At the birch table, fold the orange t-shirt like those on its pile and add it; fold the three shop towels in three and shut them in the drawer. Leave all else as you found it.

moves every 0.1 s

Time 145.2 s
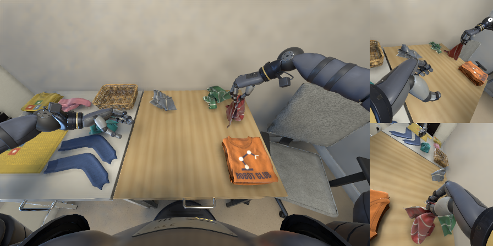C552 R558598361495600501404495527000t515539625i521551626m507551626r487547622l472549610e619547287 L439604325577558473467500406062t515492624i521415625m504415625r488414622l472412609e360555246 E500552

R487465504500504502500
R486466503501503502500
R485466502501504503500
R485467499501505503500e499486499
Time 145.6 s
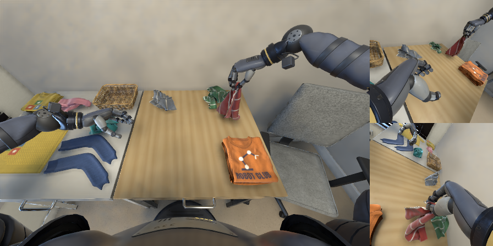C552 R551582363492600502406491533000t515539625i521551626m507551626r487547622l472549610e618542289 L439604325577558473467500406062t515492624i521415625m504415625r488414622l472412609e360555246 E500552

R484468497502506504500e500484497
R482468496502507504500
R481469495502507504500
R479469494502506504500
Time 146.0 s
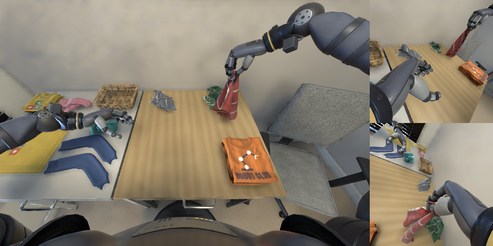C552 R543568361486599506410485542000t515539625i521551626m507551626r487547622l472549610e618536287 L439604325577558473467500406062t515492624i521415625m504415625r488414622l472412609e360555247 E500552

R478471493502506504500
R477472493502506504500
R477473492502507504500e497485498
R475475491502507505500e496483498
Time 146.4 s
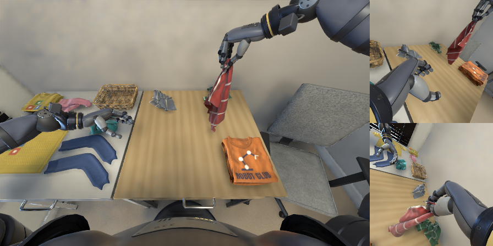C552 R533556358481598511416479550000t515539625i521551626m507551626r487547622l472549610e616530287 L439604325577558473467500406062t515492624i521415625m504415625r488414622l472412609e360555246 E500552

R473477490503507505500
R472479489504507505500
R471480488504506505500
R471482486504506505500
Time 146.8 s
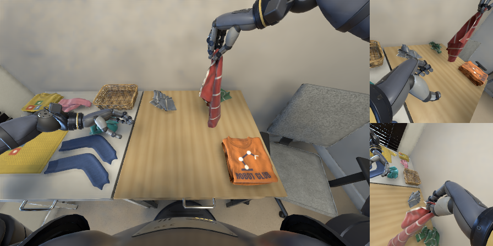C552 R520546354476595518423470557000t515539625i521551626m507551626r487547622l472549610e614523287 L439604325577558473467500406062t515492624i521415625m504415625r488414622l472412609e360555247 E500552

R471484485504506505500e491479497
R470487484504506505500
R470489483504506505500
R475493486503505504500
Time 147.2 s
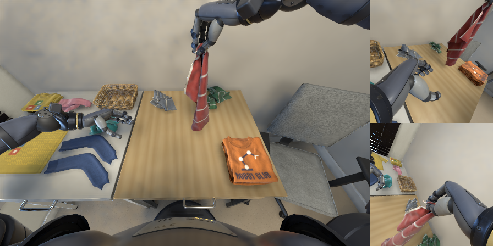C552 R506540347471592526431461561000t515539625i521551626m507551626r487547622l472549610e609514286 L439604325577558473467500406062t515492624i521415625m504415625r488414622l472412609e360555247 E500552

R483497490502504503500
R492499495
R498500498
hold
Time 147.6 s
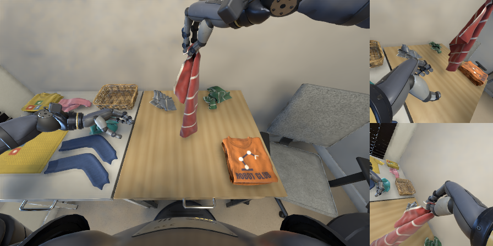C552 R502539345469591529435458563000t515539625i521551626m507551626r487547622l472549610e607511286 L439604325577558473467500406062t515492624i521415625m504415625r488414622l472412609e360555246 E500552

hold
hold
hold
hold
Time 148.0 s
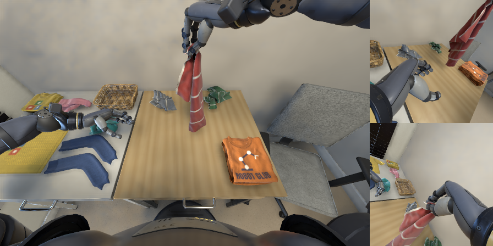C552 R502539345469591529435458563000t515539625i521551626m507551626r487547622l472549610e607512286 L439604325577558473467500406062t515492624i521415625m504415625r488414622l472412609e360555246 E500552

hold
hold
hold
hold
